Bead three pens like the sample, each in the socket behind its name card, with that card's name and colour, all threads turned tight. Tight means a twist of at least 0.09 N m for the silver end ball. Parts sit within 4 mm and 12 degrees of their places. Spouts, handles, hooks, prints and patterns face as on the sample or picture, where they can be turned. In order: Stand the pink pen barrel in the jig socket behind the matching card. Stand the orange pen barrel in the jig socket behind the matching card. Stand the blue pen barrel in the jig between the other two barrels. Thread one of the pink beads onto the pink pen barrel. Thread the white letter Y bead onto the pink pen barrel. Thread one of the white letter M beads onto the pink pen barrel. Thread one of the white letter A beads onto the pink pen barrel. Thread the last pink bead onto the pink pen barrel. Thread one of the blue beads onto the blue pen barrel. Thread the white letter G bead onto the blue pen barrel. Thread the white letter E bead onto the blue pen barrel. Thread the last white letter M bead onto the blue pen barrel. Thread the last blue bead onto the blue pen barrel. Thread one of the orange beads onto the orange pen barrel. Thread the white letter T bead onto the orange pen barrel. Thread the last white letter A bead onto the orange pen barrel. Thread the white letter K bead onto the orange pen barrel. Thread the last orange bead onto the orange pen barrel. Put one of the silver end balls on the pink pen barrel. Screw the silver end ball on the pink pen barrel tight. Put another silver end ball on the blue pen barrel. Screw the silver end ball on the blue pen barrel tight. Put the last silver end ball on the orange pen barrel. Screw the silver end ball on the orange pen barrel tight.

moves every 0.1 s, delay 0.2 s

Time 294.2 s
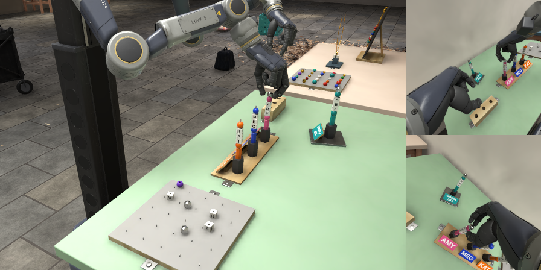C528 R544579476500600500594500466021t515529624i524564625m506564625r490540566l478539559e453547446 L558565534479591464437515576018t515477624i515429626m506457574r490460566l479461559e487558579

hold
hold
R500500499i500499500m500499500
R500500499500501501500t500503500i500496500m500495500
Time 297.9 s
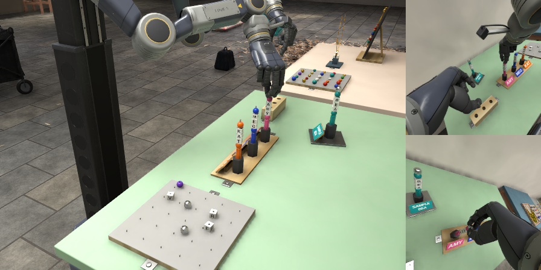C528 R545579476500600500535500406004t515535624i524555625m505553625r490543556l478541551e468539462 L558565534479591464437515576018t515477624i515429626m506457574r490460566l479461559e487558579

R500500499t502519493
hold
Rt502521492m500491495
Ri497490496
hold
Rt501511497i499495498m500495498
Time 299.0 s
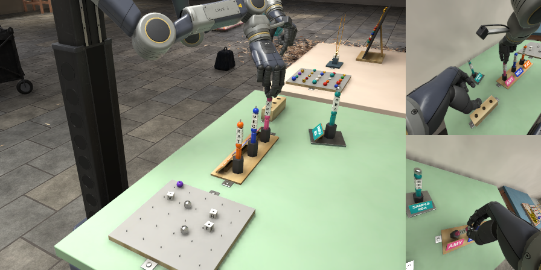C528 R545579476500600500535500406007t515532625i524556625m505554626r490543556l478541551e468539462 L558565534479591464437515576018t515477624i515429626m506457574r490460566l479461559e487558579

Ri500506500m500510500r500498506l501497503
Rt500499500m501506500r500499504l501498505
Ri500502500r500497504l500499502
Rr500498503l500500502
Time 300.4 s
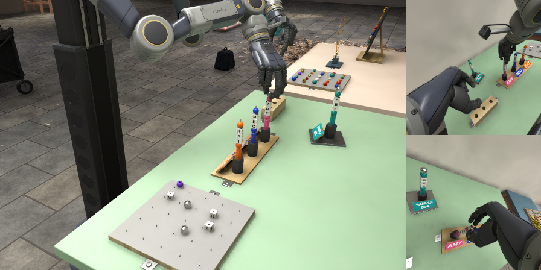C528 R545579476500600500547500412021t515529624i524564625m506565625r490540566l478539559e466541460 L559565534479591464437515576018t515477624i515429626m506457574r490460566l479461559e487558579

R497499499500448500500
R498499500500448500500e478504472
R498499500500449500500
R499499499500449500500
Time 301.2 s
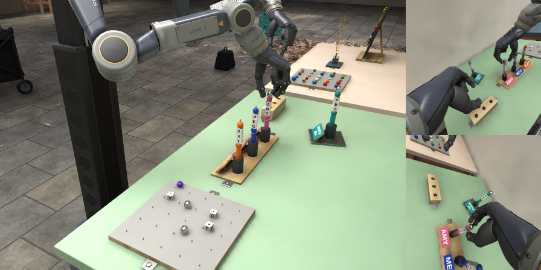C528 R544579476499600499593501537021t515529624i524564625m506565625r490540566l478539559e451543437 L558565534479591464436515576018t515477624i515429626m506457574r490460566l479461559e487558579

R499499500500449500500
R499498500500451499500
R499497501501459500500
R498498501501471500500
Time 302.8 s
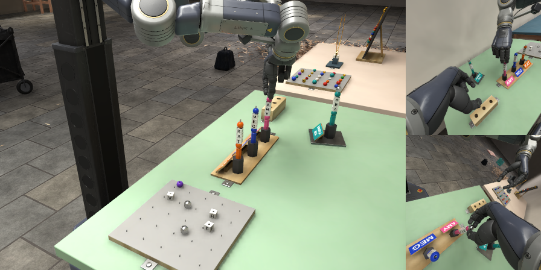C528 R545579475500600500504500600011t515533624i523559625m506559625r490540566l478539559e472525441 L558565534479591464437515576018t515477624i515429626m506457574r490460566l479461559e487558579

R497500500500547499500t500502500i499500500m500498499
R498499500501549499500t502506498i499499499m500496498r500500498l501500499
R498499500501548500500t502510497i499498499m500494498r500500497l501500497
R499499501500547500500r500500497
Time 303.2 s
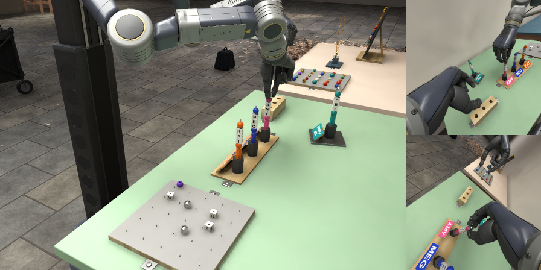C528 R544579475500600499554501584009t514533624i524556625m506558625r490540566l478539559e458535434 L558565534479591464437515576018t515477624i515429626m506457574r490460566l479461559e487558579

R499499501500547500500t501507498i500497499r500500497l501500497
R499499501500549500500r500500497
R499499500500551500500r500500497l500500498
R499499500499552500500r500500497l500500498e516501524
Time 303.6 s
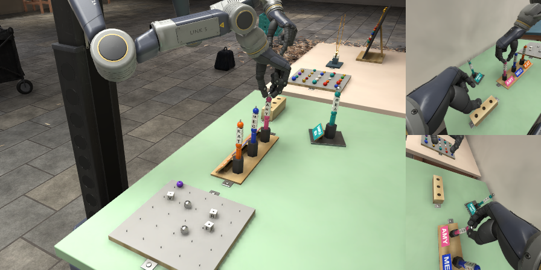C528 R544579476500600500596500528007t515535624i523557625m507557626r490540563l479539556e450544436 L558565534479591464437515576018t515477624i515429626m506457574r490460566l479461559e487558580

R499499500499552500500
R500499499499547500500r500501497l500501498
R499499499500538500500
R499499499500525500500
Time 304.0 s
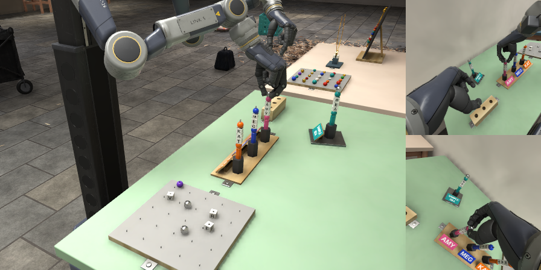C528 R544579476500600500589500454007t515535624i524556625m507557626r490540559l479539554e455546447 L558564534479591464437515576018t515477624i515429626m506457574r490460566l479461559e487558579

R499499500499511500500r500501499l500501499
Rt502505499i499499500m499496498
Rr499502500l500501500
hold
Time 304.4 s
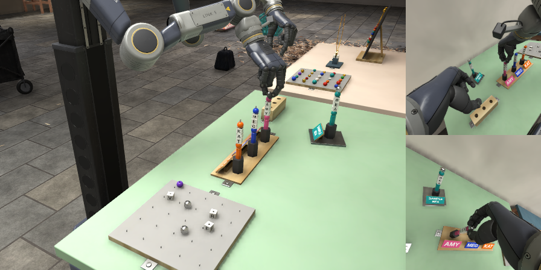C528 R544579476500600500565500424007t514534624i524556625m507557626r490541557l478541552e462543454 L558565534479591464437515576018t515477624i515429626m506457574r490460566l479461559e487558579

Rt503511497i499496499m500494498r500500501
R498499499501502500500t503517494i499493497m500491496
R498499499501503500500t503521492i499491496m499489494r500500499
R499499499500503500500t503521492l500500499
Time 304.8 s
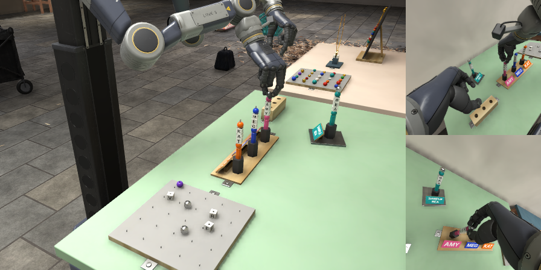C528 R544579476500600500565500424006t515535624i523556625m506556626r490542558l478541552e462543454 L558565534479591464437515576018t515477624i515429626m506457574r490460566l479461559e487558579

R499499499500503500500t503522491i498491496m499488494r500501498
R499499499500503500500
R499499499500505499500t504522492
R499499499500510499500i498492497
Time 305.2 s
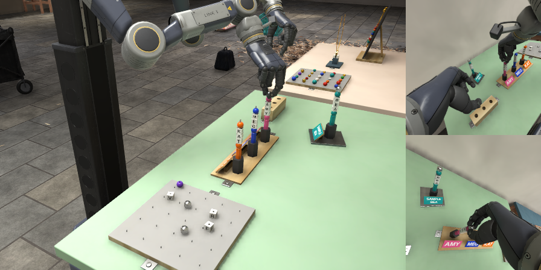C528 R544579476500600500561500421004t514536624i524554624m506556625r490542556l478541551e462543455 L558565534479591464437515576018t515477624i515429626m506457574r490460566l479461559e487558579

R499499500500513500500
R499499500500513500500
R499499499500513500500
R499499500500513500500e511490508
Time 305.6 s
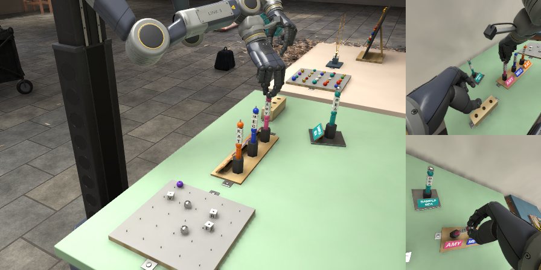C528 R544579476500600500547500412004t514536624i524554624m506556625r490543556l478541551e465541459 L558565534479591464437515576018t515477624i515429626m506457574r490460566l479461559e487558579

R499499500500514500500t504519493i498493497m499489495
R499499500500513500500
R499499500500513500500
R499499499500513500500
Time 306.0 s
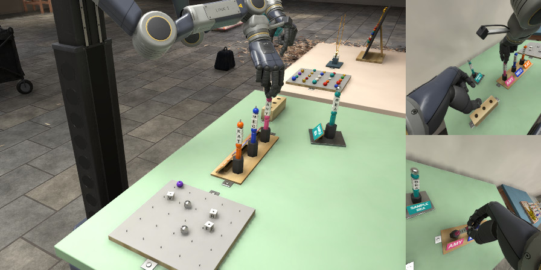C528 R545579476500600500530500405004t515536624i524555625m506556625r490543556l478541551e468538462 L558565534479591464437515576018t515477624i515429626m506457574r490460566l479461559e487558579

R499499500500513500500
R499499500500513500500
R499499500500513500500
R499499499500513500500
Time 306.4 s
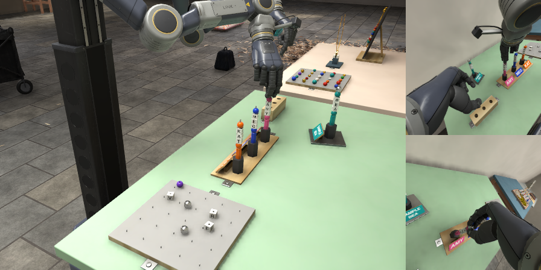C528 R545579476500600500511500401004t515536624i524555625m506555625r490543556l478541551e472534466 L558565534479591464437515576018t515477624i515429626m506457574r490460566l479461559e487558579

R499499499500514500500t503520492i497491497
R499499500500514499500
R499499500500510499500
Rt504522492i498490496m500488494
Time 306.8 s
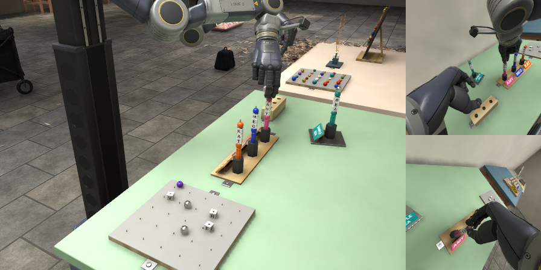C528 R545579476500600500491500400004t515536624i523555625m506556626r490543556l478541551e475530471 L558565534479591464437515576018t515477624i515429626m506457574r490460566l479461559e487558579

hold
hold
Rt505521492i498491496
Rt502510497i499496499m499494498
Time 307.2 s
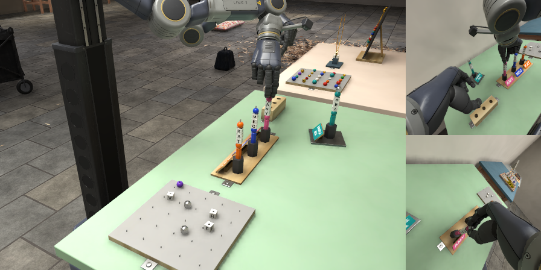C528 R545579476500600500485500401005t514536624i523555625m507556626r490543556l478541551e476528473 L558565534479591464437515576018t515477624i515429626m506457574r490460566l479461559e487558579

Rt500500499i500501500m499500500
Rt500499500i500502500m500502500
Rt500498500i500503500m500503500
Rt500497500i500504500m501503500
Rt501494500i500507500m500507499r500499502l500500501
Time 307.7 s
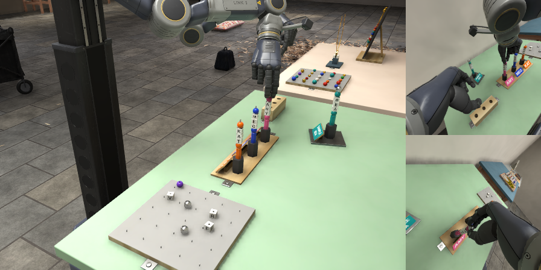C528 R545579476500600500485500401008t513534624i523556625m506558626r490543556l478541551e477528473 L558565534479591464437515576018t515477624i515429626m506457574r490460566l479461559e487558579

Rt501496500i500507500r500499504l501497503
Rt501498500i500504500m500504499r500497505l501498505
Rt501500500m500501500r500499506l500499503
Rl500500502
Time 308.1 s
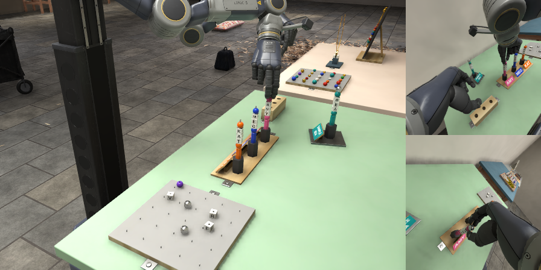C528 R545579476500600500485500401020t514529624i523563625m507564625r490542558l478541552e477528473 L558565534479591464437515576018t515477624i515429626m506457574r490460566l479461559e487558579

Rr500501503l500500502
Rm500499500r500500502
Rr500500502l501500502
hold
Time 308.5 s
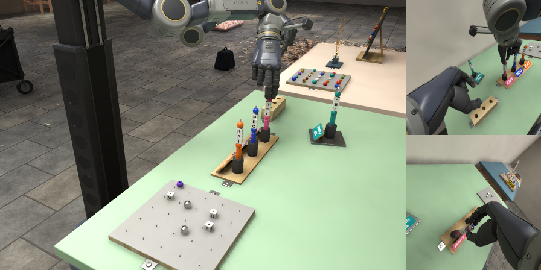C528 R545579476500600500485500401021t515529624i523565625m507565625r490541564l478539557e477528473 L558565534479591464437515576018t515477624i515429626m506457574r490460566l479461559e487558579

Rl500500502
R498499499500493500500
R498499499500481500500l500500501
R498500499500469500500
R497500499500460500500
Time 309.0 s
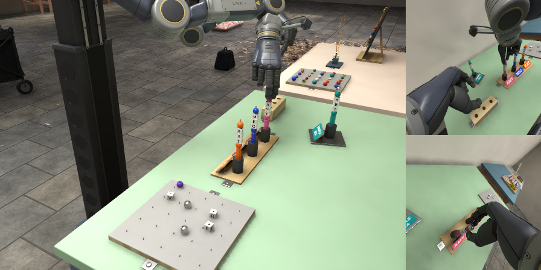C528 R545579476500600500493500400021t515529624i523565625m507564625r490541566l478539559e476529472 L558565534479591464437515576018t515477624i515429626m506457574r490460566l479461559e487558579

R497500499500455500500e474523464
R497499499500454500500
R498499500500454500500
R498500500500453500500
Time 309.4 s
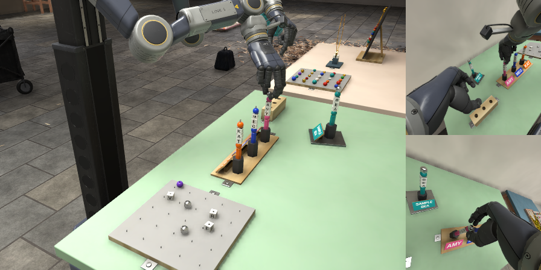C528 R545579476500600500551500414021t515529624i523565625m507564625r490541566l479539559e466540459 L558565534479591464437515576018t515477624i515429626m506457574r490460566l479461559e487558579

R498500500500458500500e476509474
R498499500500466500500
R499499499500478500500
hold
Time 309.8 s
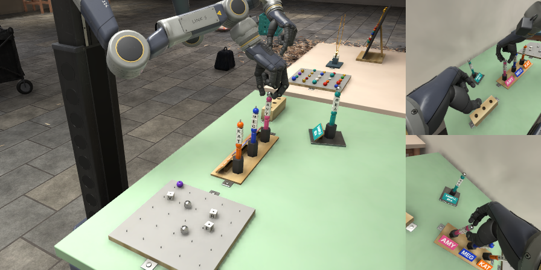C528 R544579476500600500593500462021t515529624i523565625m507564625r490541566l479539559e455546447 L558565534479591464436515576018t515477624i515429626m506457574r490460566l479461559e487558579

hold
R498499500501500499500
hold
R498499499500500500500
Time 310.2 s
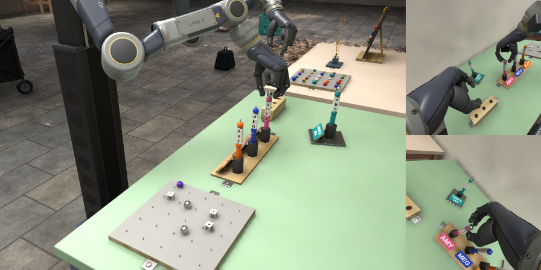C528 R544579476500600500597500475021t515529624i523565625m507564625r490541566l479539559e452546444 L558565534479591464437515576018t515477624i515429626m506457574r490460566l479461559e487558580

R499499499
Rt500501500m500499500
Rt500505500i500496500m500495500
R499499500500501500500
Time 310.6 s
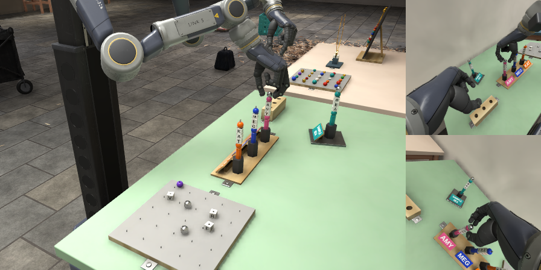C528 R544579476500600500597500475021t515529624i523565625m507564625r490541566l479539559e452546444 L558565534479591464437515576018t515477624i515429626m506457574r490460566l479461559e487558579

R499499500500502500500t500505500i500496500m500495500
Rt500504500i500496500m500495500
R499500500500501500500t500504500i500496500m500495500
R499500500500501500500t500499500i500495500m500499500
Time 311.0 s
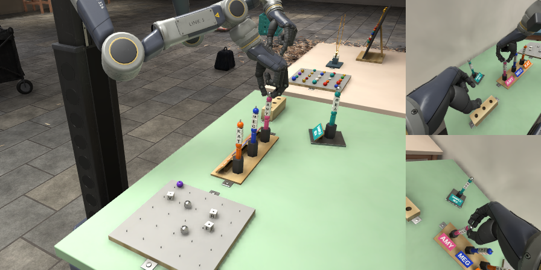C528 R544579476500600500596500473011t515534624i523560625m507559625r490541566l479539559e452546444 L558565534479591464437515576018t515477624i515429626m506457574r490460566l479461559e487558579

R498500500500501500500t501506498i500498499m499497498
R498500500500502500500t502516495i499495498m499494497r500500498l500500498
Rt502522492i498493497m499491496r500500497l501500497
R499500499500501500500t501516494i498493497m500494497
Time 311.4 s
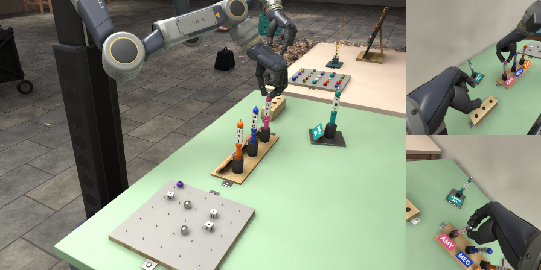C528 R544579476500600500596500472008t515534624i524558625m506556625r490541566l479539559e453546444 L558565534479591464437515576018t515477624i515429626m506457574r490460566l479461559e487558579

R499499499500501500500t502515495i498491497r500500497l501501497
R499499499500502500500t503514495r500500497
R499499500500506499500t503515495m500494498l500500498
R499499500500513499500i499490497r500500497l500500498
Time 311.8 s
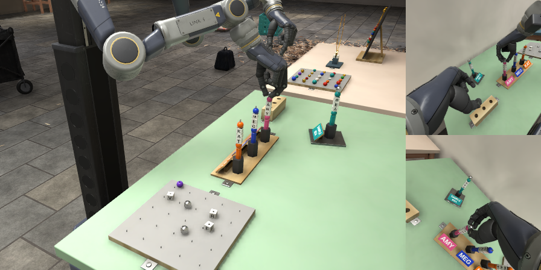C528 R544579476500600500595500470005t514537624i523559625m506555624r490541562l479540556e453546445 L558565534479591464437515576018t515477624i515429626m506457574r490460566l479461559e487558579

R499499500500517500500t504516494l500500498
R499499500500518500500t504517494m499493497r500501497l500501498
R499500500500519500500m499492496l500501498
R499499501500519500500t504515495i498493497m499493497r499501498
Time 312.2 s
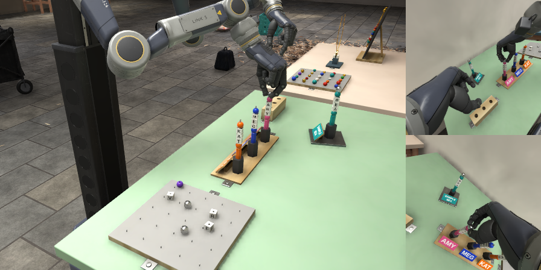C528 R545579476500600500588500452005t514537624i524557625m507556625r491541559l479540553e455546447 L558565534479591464437515576018t515477624i515429626m506457574r490460566l479461559e487558579

R499499500500518500500
R499500500500518500500
R499499500500519500500t506515495r500501499l500501499e514491510
R499499500500519500500
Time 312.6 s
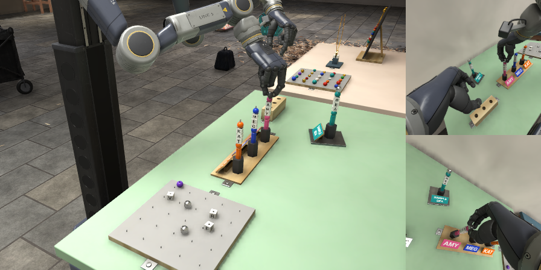C528 R545579476500600500571500430004t512537624i524556625m506556625r490542557l478541551e459544452 L558565534479591464437515576018t515477624i515429626m506457574r490460566l479461559e487558579

R499500500500518500500t508516495m500492496r500501499
R500499500500518500500t508518493i498494497m500491495
R499499500500519500500t507515494m500493496
R499499500500519500500t505515495
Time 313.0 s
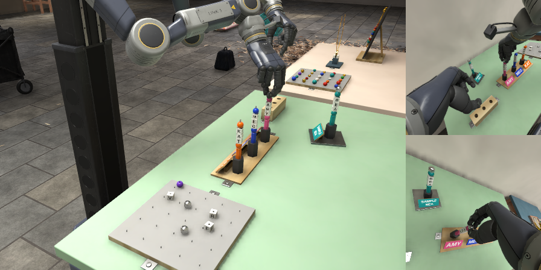C528 R545579476500600500549500413004t514537624i524557625m506556625r490543556l478542550e465541457 L558565534479591464437515576018t515477624i515429626m506457574r490460566l479461559e487558579

R499499500500518500500t505517494i498491497m500492497
R500499500500518500500t505516495i498492498m500493497
R500499499500514500500t507519493i498492497m499491496
Rt508521492i498491497m499489495
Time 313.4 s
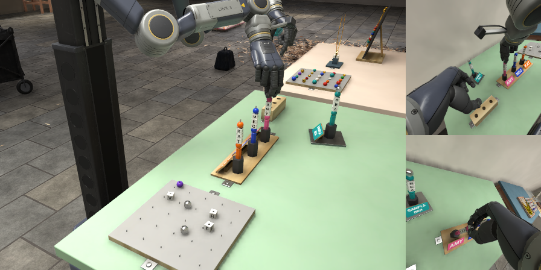C528 R545579476500600500522500403005t513537624i524557625m506556625r490543556l478542550e470537464 L558565534479591464437515576018t515477624i515429626m506457574r490460566l479461559e487558579

Rt509522491i498491496m499489494
Rt507518493i498492497m500491496
Rt507519492i498491496m500491495
Rt503509497i499496498m500495498
Rt499500500i500501500m499500500
Rt500499500i500502500m500502500
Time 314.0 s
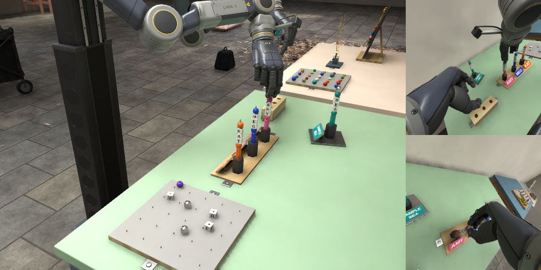C528 R545579476500600500514500401004t514537624i524557625m506556625r490543556l478542550e472535467 L558565534479591464437515576018t515477624i515429626m506457574r490460566l479461559e487558579

Rt501498500i500503500m500503500
Rt501497500i500504500m500504500
Rt502494500i500506500m500507500r500499502l500499502
Rt501495500i500504501r500499503l500499503
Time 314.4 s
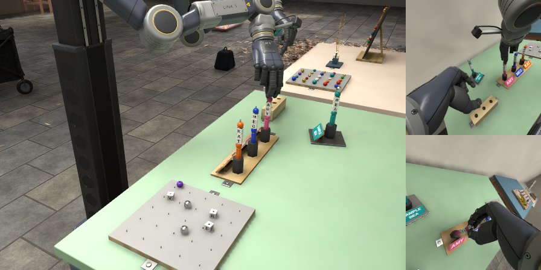C528 R545579476500600500514500401010t513534624i524559625m506559625r490543556l478542550e472535467 L558565534479591464437515576018t515477624i515429626m506457574r490460566l479461559e487558579

Rt501497500r500498507l501498506
Rm501501500r500499506l501499503
Rl500500502
Rr500500502l500500502
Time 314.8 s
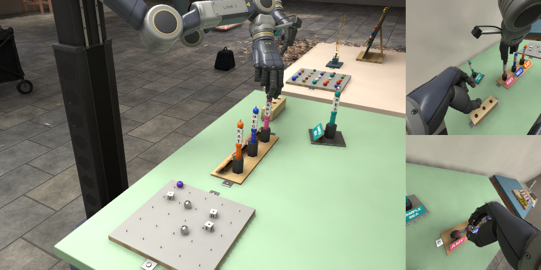C528 R545579476500600500514500401020t514529624i524564626m506565625r490541561l478540555e472535467 L558565534479591464437515576018t515477624i515429626m506457574r490460566l479461559e487558579

Rr500500502
Rr500500502
Rr500500502l500500502
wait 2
R498499500500489500500l501499501
R497499500500477500500
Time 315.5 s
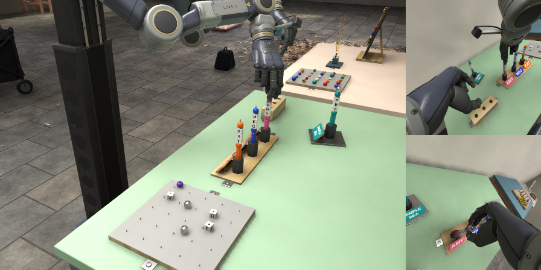C528 R545579476500600500514500401020t515529624i524564626m507565625r490540566l478540559e472535467 L558565534479591464437515576018t515477624i515429626m506457574r490460566l479461559e487558579

R497500499500466500500e480516473
R498500498500459500500
R498500499500456500500
R498499500500456499500
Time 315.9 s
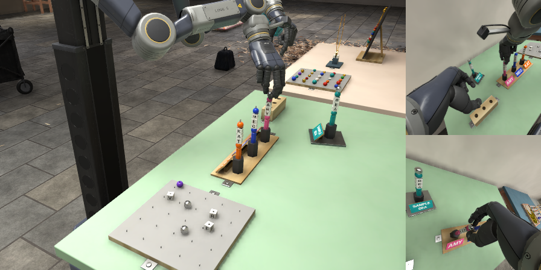C528 R545579476499600500550500414020t515529624i524564626m507565625r490540566l479539560e464541456 L558564534479591464437515576018t515477624i515429626m506457574r490460566l479461559e487558579

R498499500500456499500e474510473
R497499499500457500500
R498499499500463500500
R498499499500472500500
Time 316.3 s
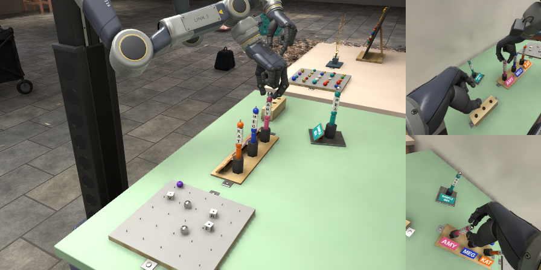C528 R545579476500600500589500455020t515529624i524564626m507565625r490540566l479539560e455546447 L558565534479591464437515576018t515477624i515429626m506457574r490460566l479461559e487558579

R499499499500484500500
R499499499
hold
hold
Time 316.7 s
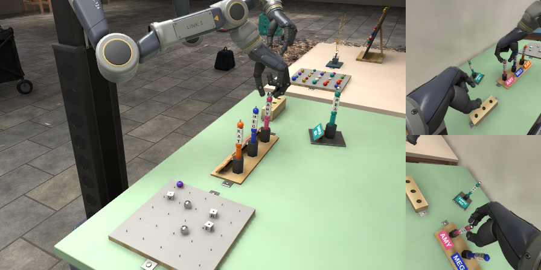C528 R544579476500600500600500496020t515529624i524564626m507565625r490540566l479539560e450546441 L558565533479591464437515576018t515477624i515429626m506457574r490460566l479461559e487558579

hold
hold
hold
R498500500
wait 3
R499499500t500504500i500494500m500495500
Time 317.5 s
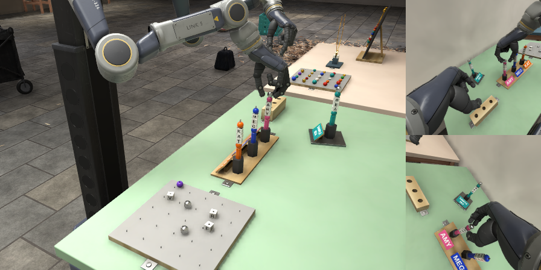C528 R544579476500600500600500497020t515529624i524564626m507565625r490540566l479539560e450546441 L558565534479591464437515576018t515477624i515429626m506457574r490460566l479461559e487558579

R500499500500501500500
Rt500504501i500494500m500495500
R499499500500501500500t500504501i500494500m500495500
R499499500500502500500t500504500i500494500m500495500
Rt500501499i500493499m500494499
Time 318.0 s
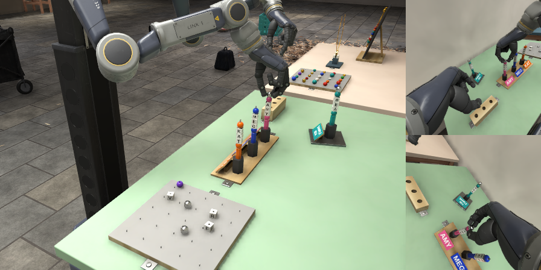C528 R544579476500600500600500496011t515533625i524558626m507560625r490540566l479539560e450546442 L558565534479591464437515576018t515477624i515429626m506457574r490460566l479461559e487558579

R498500500500501499500t501508497i499496498m500497498
R498500500500501499500t502518494i498494497m499495497r500500497l500500498
R498499500500501500500t503526490i497492496m499492495
R499499500500502500500t503525491i497490496m499490495r500500497l501500497
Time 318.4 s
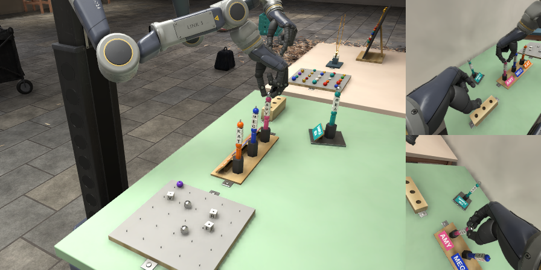C528 R544579476500600500600500493007t515533625i524554626m507556625r490540566l479539560e450546442 L558565534479591464437515576018t515477624i515429626m506457574r490460566l479461559e487558579

Rt503523491i497489495r500500497
R499499499500502500500r500500497l501501497
R499499499500509500500r500500497
R499499499500516500500r500500497l500500498e506498505
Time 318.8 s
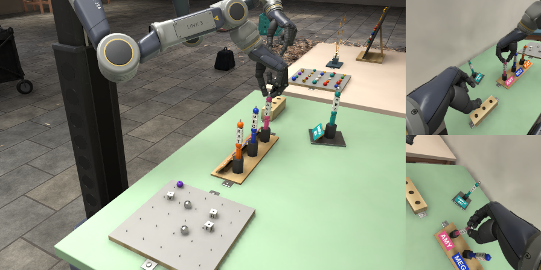C528 R544579476500600500600500491004t514536624i523554625m506557625r490540562l479539556e450546442 L558565534479591464437515576018t515477624i515429626m506457574r490460566l479461559e487558579

R499499499500518500500l500500498
R499499500500518500500t505523491i498490496m499489494r500501497l500500498
R499499500500519500500
R499499500500519500500t505519493i499493497m500489494l500501499
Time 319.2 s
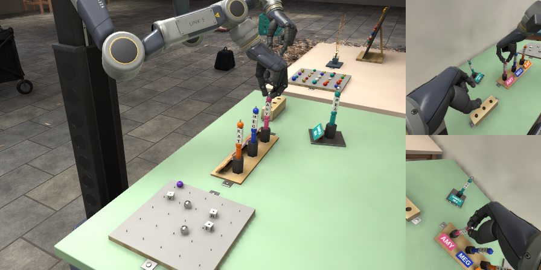C528 R544579476500600500595500470005t513536624i523553625m506558625r490540559l479540553e452546444 L558565534479591464437515576018t515477624i515429626m506457574r490460566l479461559e487558579

R499499499500519500500t505516495i499495499m500490496r499501499l500501499
R499499499500518500500
R499499500500518500500r500501499l500501499
R499499500500519500500t507518493i498495497m500488494r500501499
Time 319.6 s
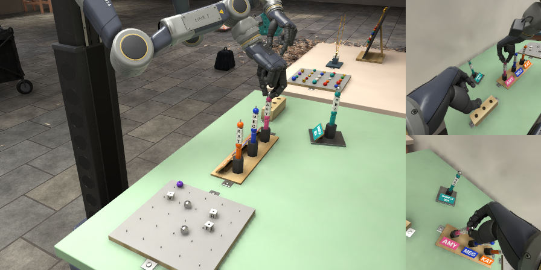C528 R545579476500600500581500442004t512536624i524552625m506559626r490542557l479541552e457545450 L558565534479591464437515576018t515477624i515429626m506457574r490460566l479461559e487558579

R499499499500519500500t508520493i498494497m500487494
R499499499500518500500t509522491i498493497m499486493r500501500
R499499500499518500500
R499499500499519500500t510522491
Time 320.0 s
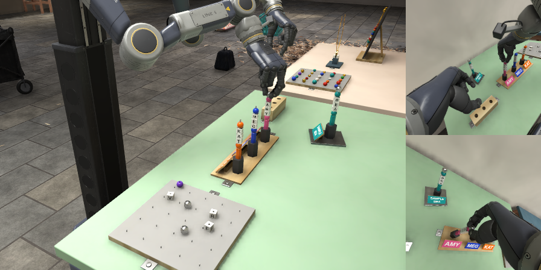C528 R545579476500600500564500424003t511537624i524552625m507559626r490542556l478542551e461543454 L558565534479591464436515576018t515477624i515429626m506457574r490460566l479461559e487558579

R499499499500519500500t512522491i498494497
R499499499500517500500e513490510
R498499499500511500500
hold
